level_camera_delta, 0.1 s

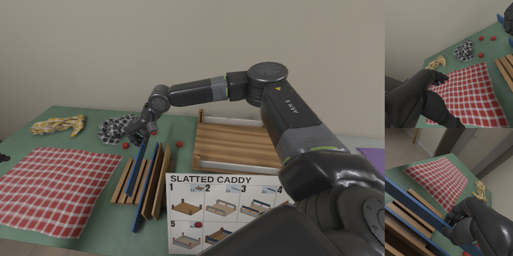R -202 444 358, 0 100 -1, -100 0 -7, 3, tips 15 38 124, 21 56 125, 4 56 125, -12 54 121, -28 54 109. L -478 315 146, 0 100 0, 26 0 -97, 96, tips 15 12 123, 21 -106 124, 4 -106 125, -13 -107 122, -28 -104 102. Base. Head -25 45. Camera 628, 0 71 71, 100 0 0

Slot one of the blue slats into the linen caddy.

R522493526500494500497t500514495i499490497m500496498r500499499l500501500 L500500500500500500500
